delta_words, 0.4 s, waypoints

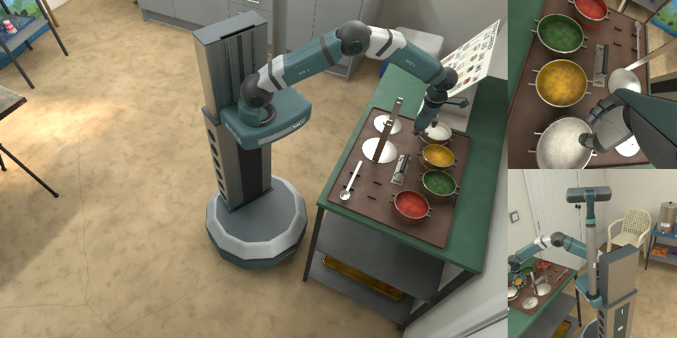R 628 957 908, 54 80 27, -72 60 -36, 23, tips 15 28 124, 21 66 125, 4 66 125. Base. Camera 1841, -3 79 61, 100 4 0

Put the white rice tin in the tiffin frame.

R down 2 tipright 1 close 1t500500500i500500500m500500500
